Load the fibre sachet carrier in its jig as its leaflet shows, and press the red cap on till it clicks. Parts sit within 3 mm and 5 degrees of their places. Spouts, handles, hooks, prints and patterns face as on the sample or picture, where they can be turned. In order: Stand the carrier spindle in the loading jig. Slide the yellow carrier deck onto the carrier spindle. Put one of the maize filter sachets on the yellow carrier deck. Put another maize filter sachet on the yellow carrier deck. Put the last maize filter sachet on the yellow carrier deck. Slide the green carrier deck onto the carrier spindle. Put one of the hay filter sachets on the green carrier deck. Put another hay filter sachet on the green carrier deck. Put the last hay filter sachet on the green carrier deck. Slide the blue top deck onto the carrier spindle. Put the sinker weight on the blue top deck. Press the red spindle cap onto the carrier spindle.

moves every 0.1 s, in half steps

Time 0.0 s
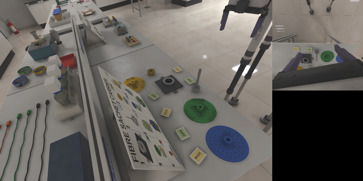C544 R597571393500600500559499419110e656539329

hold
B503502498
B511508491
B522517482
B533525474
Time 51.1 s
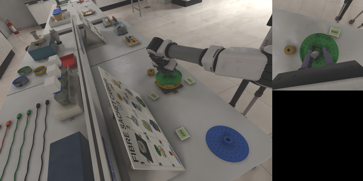C544 R530619398528589536579500439040e579555316

hold
hold
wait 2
R500498500
R500488500
R502476502
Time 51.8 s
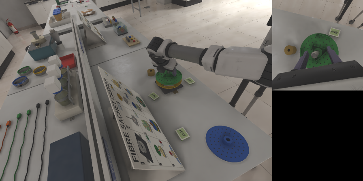C544 R530618398528589536579500439061e579554316

R514470511497504504500
R530466522493510505500
R543460533488518510500
R550458538485524513500
R549472530485524515500
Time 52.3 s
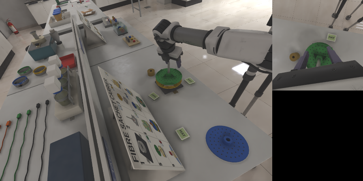C544 R538608404525593525571500430061e579545319

R544492517487522516500
R547522499486526518500e505494497
R554544486484532521500e507508487
R557560478485534526500
R558570477485534526500
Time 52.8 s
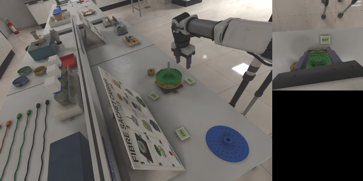C544 R552615404511599507550501414061e581542318

R548570475490528522500
R535562478493520515500
R520546483497510507500
R510532492
R503516496
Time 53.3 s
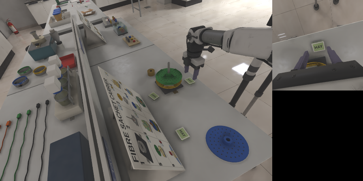C544 R560629399500600500536500407061e582543316

R500506498
hold
hold
R500510498
R498524498
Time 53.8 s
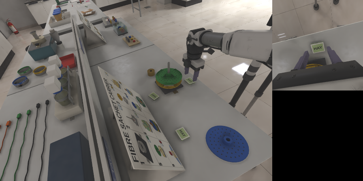C544 R560631398500600500536500407061e582544315

R498532498500502500500
R498532500
R500526500
R502518500
R500510500
